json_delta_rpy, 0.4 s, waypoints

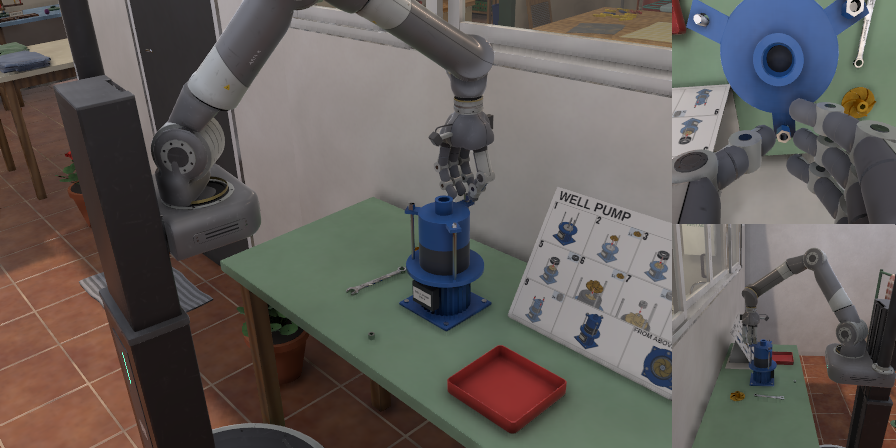R 584 -223 269, 0 0 -100, 0 100 0, 16, tips 0 -20 176, 30 13 177, 0 19 179, -30 14 177. Camera -330 -1245 891, 44 78 -45, 85 -53 -8

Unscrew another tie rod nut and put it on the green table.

{"arm": {"position": {"x": 0.1, "y": -0.1, "z": 1.9}, "rotation": {"roll": 0.1, "pitch": 0.0, "yaw": -50.3}, "grip": 0.12, "thumb": {"thumb_x": 0.0, "thumb_y": -0.7, "thumb_z": 0.0}, "index": {"index_x": 0.0, "index_y": 5.0, "index_z": 1.0}, "middle": {"middle_x": 0.0, "middle_y": 0.8, "middle_z": 0.0}, "ring": {"ring_x": 0.0, "ring_y": 4.0, "ring_z": 1.0}}}
